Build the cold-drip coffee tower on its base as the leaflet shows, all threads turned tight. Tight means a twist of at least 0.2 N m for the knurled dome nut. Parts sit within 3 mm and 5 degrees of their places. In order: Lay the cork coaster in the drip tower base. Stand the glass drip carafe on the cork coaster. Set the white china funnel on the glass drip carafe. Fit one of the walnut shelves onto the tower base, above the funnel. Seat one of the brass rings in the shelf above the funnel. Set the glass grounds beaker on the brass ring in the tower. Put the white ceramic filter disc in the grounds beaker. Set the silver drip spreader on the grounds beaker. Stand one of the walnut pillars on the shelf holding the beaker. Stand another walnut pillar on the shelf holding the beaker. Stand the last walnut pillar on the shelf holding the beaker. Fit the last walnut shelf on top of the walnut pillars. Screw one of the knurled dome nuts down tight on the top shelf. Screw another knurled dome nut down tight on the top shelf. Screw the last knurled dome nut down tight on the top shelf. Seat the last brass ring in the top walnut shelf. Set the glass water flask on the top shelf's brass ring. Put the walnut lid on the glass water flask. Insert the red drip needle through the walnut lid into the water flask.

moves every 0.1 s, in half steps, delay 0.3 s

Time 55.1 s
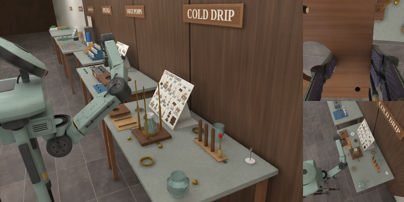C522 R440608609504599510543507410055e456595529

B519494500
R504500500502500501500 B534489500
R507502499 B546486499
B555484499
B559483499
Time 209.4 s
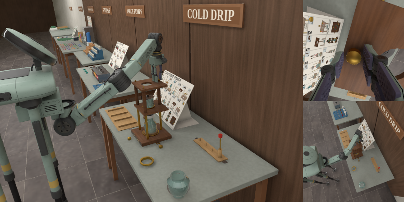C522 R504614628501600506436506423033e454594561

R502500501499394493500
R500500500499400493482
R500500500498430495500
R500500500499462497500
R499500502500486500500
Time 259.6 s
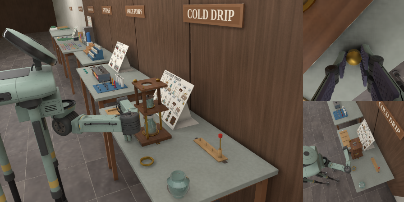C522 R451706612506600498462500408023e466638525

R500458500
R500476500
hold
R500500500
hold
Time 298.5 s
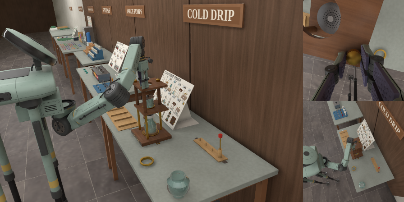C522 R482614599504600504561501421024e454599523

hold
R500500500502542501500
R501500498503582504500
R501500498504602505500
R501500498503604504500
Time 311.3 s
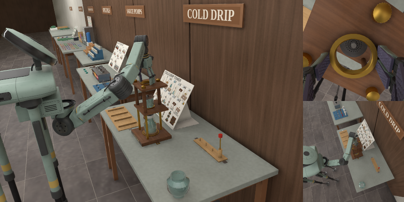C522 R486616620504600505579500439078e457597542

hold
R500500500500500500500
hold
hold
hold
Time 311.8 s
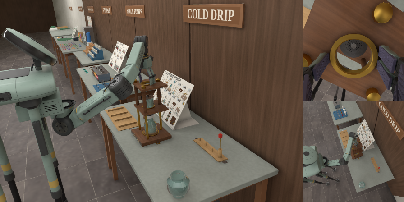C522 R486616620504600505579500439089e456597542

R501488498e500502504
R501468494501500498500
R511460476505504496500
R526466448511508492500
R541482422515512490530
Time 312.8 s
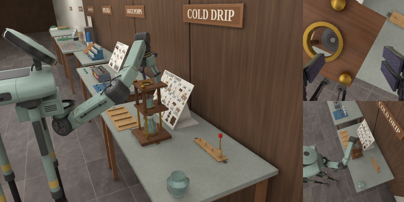C522 R496608601515598516573500431101e453598524

R535534407508514490500
R530542409506514490500e475550417
R524546415506514490500
R520542422506512490500
R515536435503510490500
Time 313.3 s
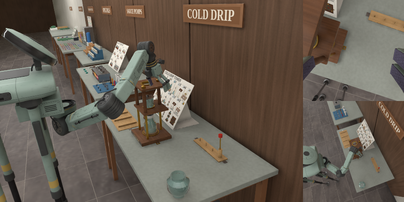C522 R506616576526594521563499423120e448608501

R512528454501506494500
R506518473502504497500
R502508488
hold
hold
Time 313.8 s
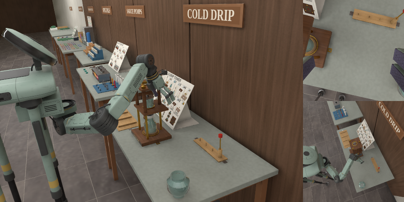C522 R510625561535591522557498418120e441617488

hold
B496502499
B486508498
B472516496
B459522495
B454525494
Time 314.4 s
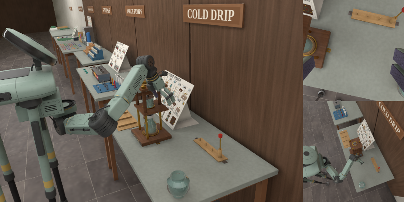C522 R509625561535591522557498418120e439617488

B455525494
B463520495
B476513497
hold
hold
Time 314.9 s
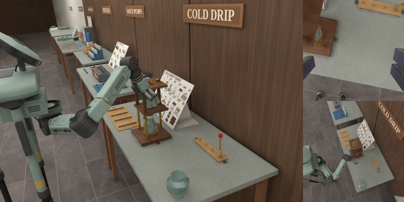C522 R485624560535591521555498417120e414617488

hold
hold
hold
hold
hold
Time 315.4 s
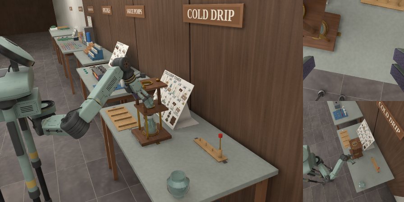C522 R482625560535591521555498416120e411617488

R504512479502504496500
R509528457503506495500
R515542433505510491500
R518552419504512488500
R518558410505514487500
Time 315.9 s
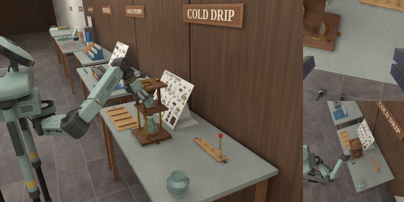C522 R482626557537590521553498415120e409620485

R519558408506514488500
R519558408506514488500
R520560406505514487500
R520558406505514487500
R520558406505514487500
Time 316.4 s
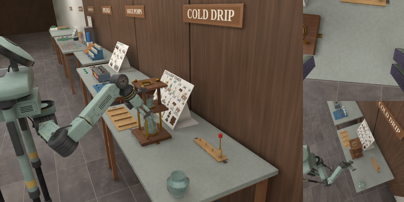C522 R487640536549585520543497410120e395635472

R521560405506514485500
R520562406506514485500e448576487
R520560406505514487500
R521560407505514487500
R521560407505516487500
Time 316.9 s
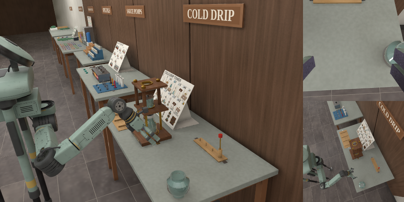C522 R492656511561577518531497405120e381653466

R520560409506516485500
R521558416505514487500
R523554426504512488500
R520542445502508492500
R515530463503506495500
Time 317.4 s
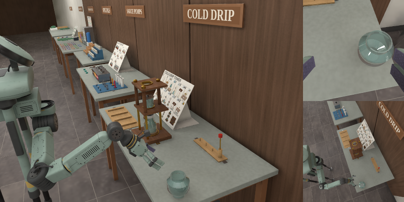C522 R497672487572568513519499402120e372669467

R507514481
hold
hold
hold
hold
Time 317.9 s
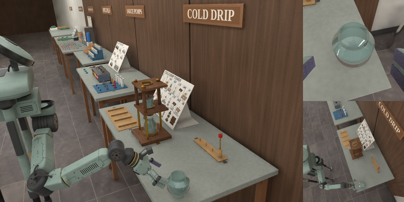C522 R501680476576564511514500401120e371674468

hold
R502500501
hold
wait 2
R514510503
R529522504
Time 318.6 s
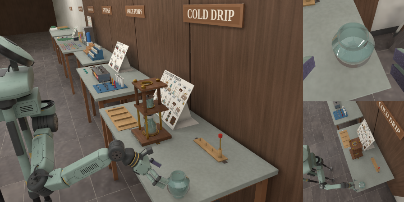C522 R501680477576564510513500401120e371674468

R537532506
R536532505
R536530505
R536532505
R537532506
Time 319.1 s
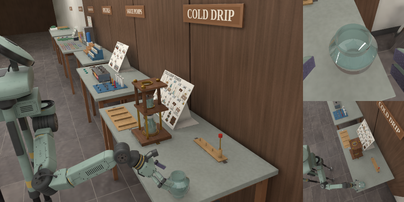C522 R508685478576564511514500401120e376675470

R536532505
R533528506
R527522505
R514512503
R504504500
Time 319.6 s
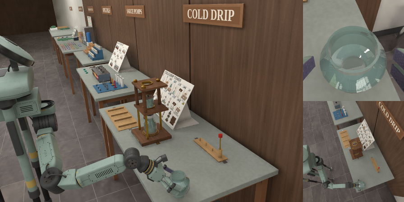C522 R518694479576564511514500401120e383676473

hold
hold
R500500500498500499475
hold
hold
hold
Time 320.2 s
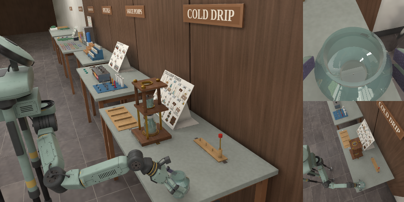C522 R519695479576564510513500401120e385676474

hold
hold
hold
R500500500502500501492
R500488500
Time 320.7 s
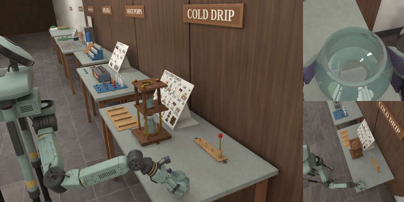C522 R519695479576564510514499401100e385676474

R500466500
R500450500
R500448500
R500464500
R500482500
hold
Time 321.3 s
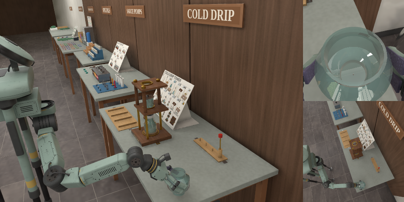C522 R519688479576564511513500401100e386672473

hold
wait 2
R496480516
R494460537
R491438561498500499500
R489430573
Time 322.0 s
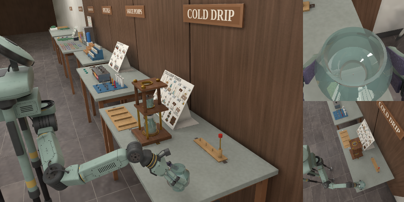C522 R519685480576564511513500401100e386671472

R487428581
R486426587
R487426590
R488426588
R487426590
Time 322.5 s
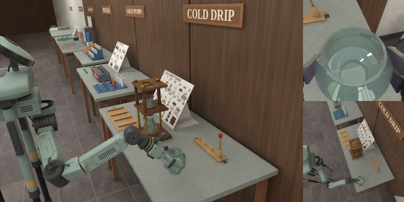C522 R517668497576564510513500401100e390663472

R485428589
R485428589
R486428592
R487428590
R486426592
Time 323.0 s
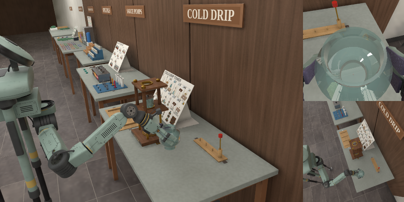C522 R513649521576564510513500401100e398651474

R485428589
R485428589
R486426592
R487426590
R486426592
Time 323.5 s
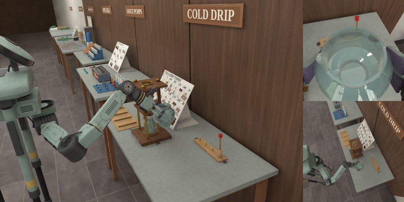C522 R509631544576564510513500401100e410636483

R484430591499500497500
R484428591
R485430589
R482432595e530446577
R480436598
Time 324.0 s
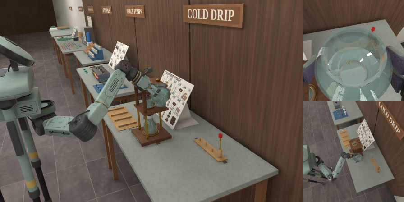C522 R505612568577564510513499401100e420619498

R477446601
R471456602501500498500
R466474604
R460488603
R454504596
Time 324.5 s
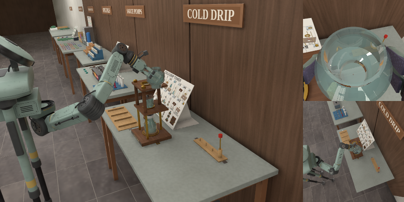C522 R500596594577564510513499401100e426605519

R454516580
R464524556
R479526532
R491518513
hold
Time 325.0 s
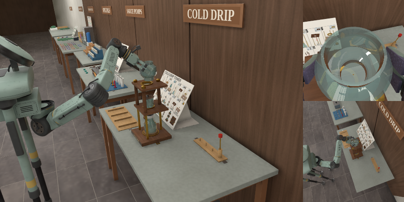C522 R490596618577563510513499401100e428600534

hold
hold
R497502501499500502500
R497508501
R499510502
R500510500
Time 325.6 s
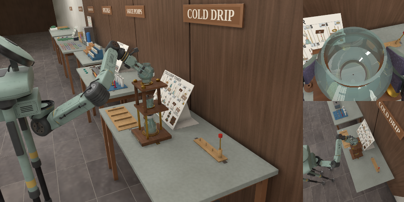C522 R488600620577563510513500401100e428601534

R500514500
R500520500
R500524500e507518495
R500522500
R500514500
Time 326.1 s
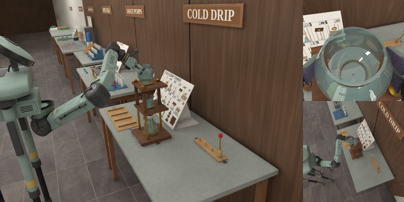C522 R488603621577564510513499401100e429602534

hold
hold
R500500500500500500520
hold
hold
